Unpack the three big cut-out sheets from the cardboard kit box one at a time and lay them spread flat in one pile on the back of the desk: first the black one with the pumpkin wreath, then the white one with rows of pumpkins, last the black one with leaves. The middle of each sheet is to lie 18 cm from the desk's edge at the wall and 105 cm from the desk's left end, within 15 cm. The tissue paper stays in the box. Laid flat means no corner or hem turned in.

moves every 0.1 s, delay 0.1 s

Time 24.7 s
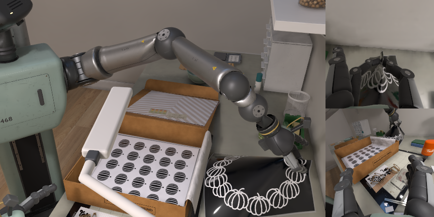C534 R442662386581523555554510416126t500425645i523574647m500574647r477574647e322671383 L601664425566573485477500403000t500512644i523412641m500495643r477412641e508601497

L513537497
L512533498500500501500
L509525499
L505517499e496509484
L502507500t500493497i500496497m500506497r500496497e495501488
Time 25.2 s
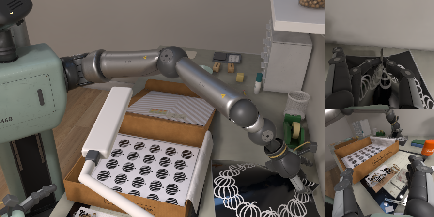C534 R442662386581523555554510416126t500425645i523574647m500574647r477574647e322671383 L607682424565575485477500403000t500512644i523412641m500495643r477412641e510613490

Lt500504500i500492494m500493502r500492494
Lt500512501i500486489m500484503r500486489
Lt500512501i500486489m500483503r500486489
Lt500511500m500486502
Lt500507500i500496497m500491501r500496497
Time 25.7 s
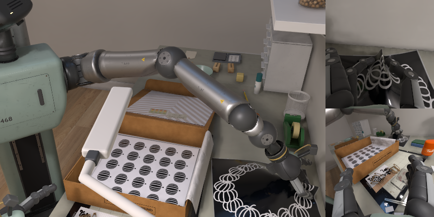C534 R442662386581523555554510416126t500425645i523574647m500574647r477574647e322671383 L608684424565574485477500403027t500523645i523401632m500478646r477401632e509612487

Li500498498r500498498
Lt500501500m500499500
Lt500493498i500501500m500510497r500501500
Lt500487497i500505504m500519495r500505504
Lt500483495i500506505m500524492r500506505
Li500506505m500517494r500506505
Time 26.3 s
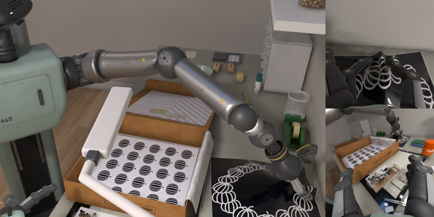C534 R442662386581523555554510416126t500425645i523574647m500574647r477574647e322671383 L608684424565574485477500403026t500524644i523400631m500480645r477400631e509612488

Lt500492498i500506505m500507498r500506505
Lt500497500i500506504m500501501r500506504
L498492501t500504502i500502501m500494503r500502501
L498484501t500518503i500495496m500480504r500495496
L499477500t500527502i500489492m500470503r500489492
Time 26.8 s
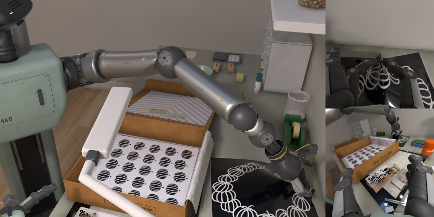C534 R442662386581523555554510416126t500425645i523574647m500574647r477574647e322671383 L608683424565574485477500403010t500516643i523409638m500488644r477409638e509611488

L499473500t500525501m500473502
L499471501i500494495r500494495e497496497
L499472501e498499497
L499478502e499501496
L499482500e498502495
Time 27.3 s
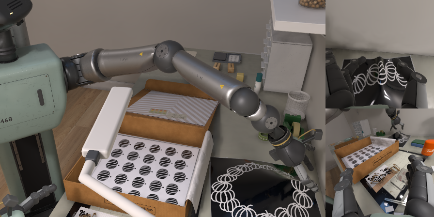C534 R442662386581523555554510416126t500425645i523574647m500574647r477574647e322672383 L608669424565574485477500403067t500542645i523398629m500458647r477398629e507607488

L499490501
Lt500501500
hold
hold
L500500510500500502500
L501503519501501503500
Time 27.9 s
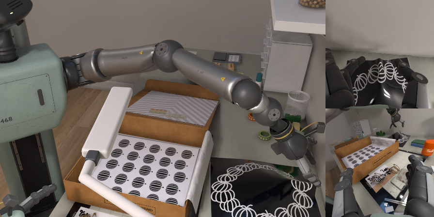C534 R442662386581523555554510416126t500425645i523574647m500574647r477574647e323671383 L608665424565574485477500403069t500544645i523397629m500457647r477397629e507607488

L503512528501501504500
L503522529501500504500
L502528519500500503500
L500530507
L499531502
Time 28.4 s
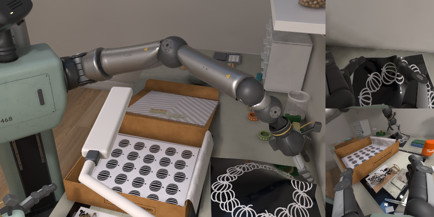C534 R442662387581523555554510416126t500425645i523574647m500574647r477574647e322671383 L610672435560578485476500403069t500544645i523397629m500457647r477397629e511608497

L498530502
L498524501
L498518501
L499510501
hold
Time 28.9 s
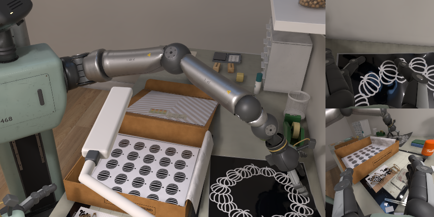C534 R442662387581523555554510416126t500425645i523574647m500574647r477574647e323671383 L610687435560579485476499403069t500544645i523397629m500457647r477397629e513613497

R500500500
L499504501501500501500
hold
Lt500500501
hold
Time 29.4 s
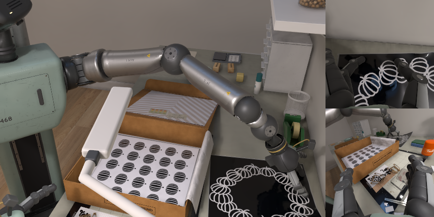C534 R442662386581523555554510416126t500425645i523574647m500574647r477574647e323671383 L610688435560579485476499403070t500545645i523397629m500457647r477397629e513614497

hold
hold
L498495501t500502500m500499500
L496485502t500503500m500498500
L493469502t500506500m500495500
L489458502t500504500m500498500
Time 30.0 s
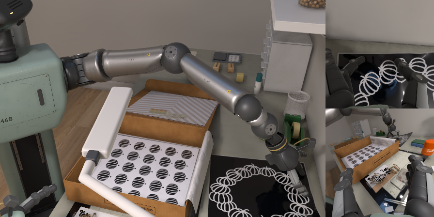C534 R442663386581523555554510416126t500425645i523574647m500574647r477574647e323672383 L609686435560579485476500403071t500545645i523397629m500456647r477397629e512612498

L481453501t500505500m500496500e494476510
L473456501t500501500m500498500
L464464502t500504500m500495500
L456471501t500501500m500499500
L452476501t500504500m500496500
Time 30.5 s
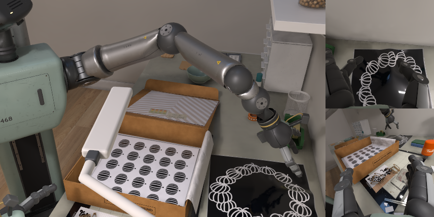C534 R442662386581523555554510416126t500425645i523574647m500574647r477574647e323671383 L598664436560579485476500403081t500550645i523397629m500452647r477397629e509598506

L451479500t500501500m500499500
L450480500t500504500m500496500e493486514
L451480501500500501500t500501500m500499500
L450483502t500504500m500496500
L448485502t500501500m500499500
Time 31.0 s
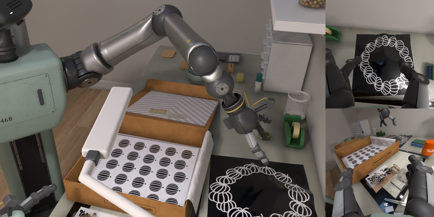C534 R442662386581523555554510416126t500425645i523574647m500574647r477574647e323671383 L572653437560579485476500403087t500553645i523397629m500448647r477397629e505588517

L447489503501500502500t500505500m500496500e486481505
L448494505501501503500t500501500m500499500e486482504
L447498507501501504500t500505500m500496500e485482504
L448503508501501504500t500507500m500493500e484482503
L449507509501501504500t500510500m500490500
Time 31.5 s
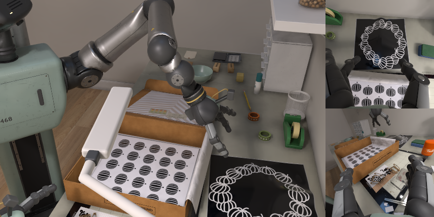C534 R442662386581523555554510416126t500425645i523574647m500574647r477574647e323671382 L544649439558580485475500403093t500556646i523397629m500445647r477397629e498579522

L450509510501501504500t500509500m500489500
L455509509501501504500t500511500m500489500
L460509508501501504500t500509500m500490499
L470507506501501503500m500494500
L480504504501501502500t500505499
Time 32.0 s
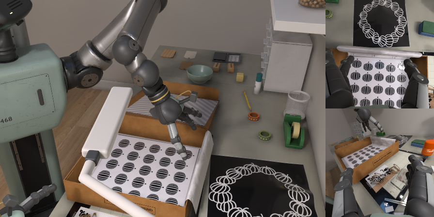C534 R442662386581523555554510416126t500425645i523574647m500574647r477574647e323671382 L519654444553584485473500404124t500570646i523397629m500429647r477397629e493573524

L490502503
hold
L499499500500500501500
hold
hold
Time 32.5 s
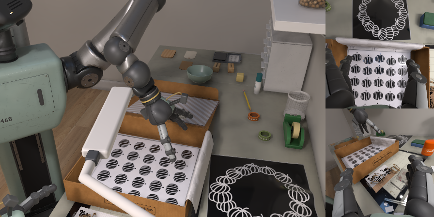C534 R442662386581523555554510416126t500425645i523574647m500574647r477574647e323671382 L514655445551585486473500404126t500575645i523397629m500426647r477397629e493573524

L501504501501500503500
L503509500501500506500
L505516499502500509500
L507521499503499512500
L508525499504499515500
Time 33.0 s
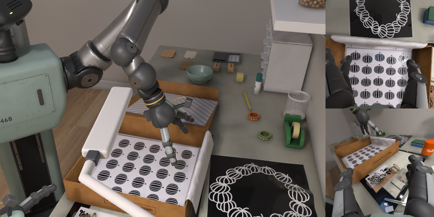C534 R442662386581523555554510416126t500425645i523574647m500574647r477574647e323672382 L515659445543589488473500404126t500575645i523397629m500426647r477397629e495575524

L508527499504499516500e517520490
L508528498504500516500
L508529498504500516500
L507530499503499513500
L505531500502499509500
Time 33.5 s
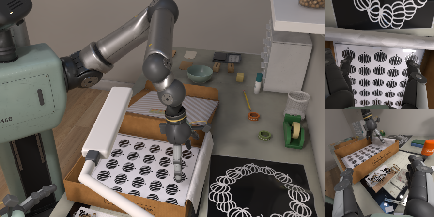C534 R442662386581523555554510416126t500425645i523574647m500574647r477574647e323671383 L519673444519598495474500404126t500575645i523397629m500426647r477397629e503585519

L502526500501500505500
L500517500
L499507501
L498501501
hold
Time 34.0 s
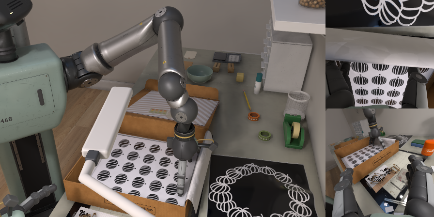C534 R442662386581523555554510416126t500425645i523574647m500574647r477574647e323671383 L520686443506600498474500403126t500575645i523397629m500426647r477397629e506590515

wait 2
L500500501
L500501501m500501500
hold
L499502500t500500501
Lm500501500
Lt500497501m500503500
L500502501t500494500m500506500
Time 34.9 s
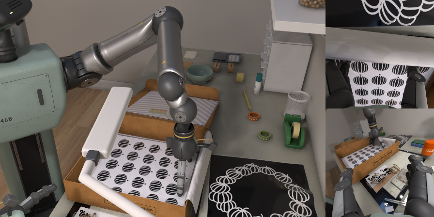C534 R442662386581523555554510416126t500425645i523574647m500574647r477574647e323671382 L520686443507600498474500403126t500575645i523397629m500426646r477397629e506590516

Lt500491500
Lt500490500m500507501
Lt500495500m500508501
Lt500496500m500508501
L500502501t500496500
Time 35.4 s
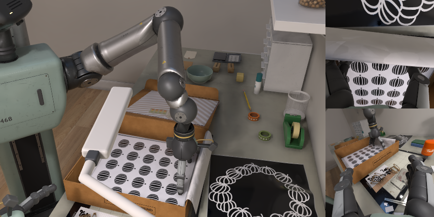C534 R442662386581523555554510416126t500425645i523574647m500574647r477574647e323671383 L520687443507600498474500403120t500570644i523397629m500432645r477397629e506590516

Lt500497501m500504501
Lt500490503i500503503m500518504r500503503
Lt500481504i500506505m500532504r500506505
Lt500477504i500506505m500537503r500506505
Lt500481503i500506505m500532502r500506505
L500505500t500491501i500506505m500516501r500506505
Lt500497500i500506505m500506500r500506505
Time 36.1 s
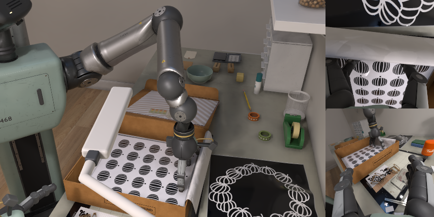C534 R442662387581523555554510416126t500425645i523574647m500574647r477574647e323671383 L520686443507600498474500403091t500557647i523403634m500448648r477403634e506590515

Lt500499499i500507505m500502499r500507505
Li500503502r500503502
Lt500497499i500499499r500499499
Lt500495499
L500504502t500487500m500517500
